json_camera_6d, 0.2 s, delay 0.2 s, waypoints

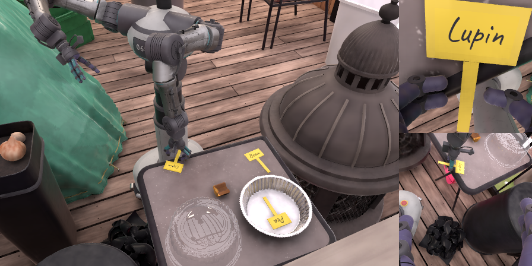R -330 -176 928, 64 73 23, -15 41 -90, 83, tips 0 -50 96, 8 49 97, -8 49 97. L -75 86 1073, -1 71 71, -97 -17 17, 26, tips 0 19 84, 8 -18 85, -8 -18 85. Camera 1539, 1 -71 -71
{"right": {"position": [-0.330, -0.176, 0.928], "rotation": [0.751, -0.541, -0.378, -0.154, 0.413, -0.898], "gripper": 0.083, "thumb": [0.000, -0.050, 0.096], "index": [0.008, 0.049, 0.097], "middle": [-0.008, 0.049, 0.097]}, "left": {"position": [-0.075, 0.086, 1.073], "rotation": [-0.240, 0.686, -0.687, -0.971, -0.175, 0.165], "gripper": 0.026, "thumb": [0.000, 0.019, 0.084], "index": [0.008, -0.018, 0.085], "middle": [-0.008, -0.018, 0.085]}}

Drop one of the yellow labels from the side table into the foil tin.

{"right": {"position": [-0.330, -0.176, 0.928], "rotation": [0.751, -0.541, -0.378, -0.154, 0.413, -0.898], "gripper": 0.083, "thumb": [0.000, -0.050, 0.096], "index": [0.008, 0.049, 0.097], "middle": [-0.008, 0.049, 0.097]}, "left": {"position": [-0.075, 0.079, 1.071], "rotation": [-0.236, 0.689, -0.686, -0.968, -0.103, 0.230], "gripper": 0.026, "thumb": [0.000, 0.019, 0.084], "index": [0.008, -0.018, 0.085], "middle": [-0.008, -0.018, 0.085]}}
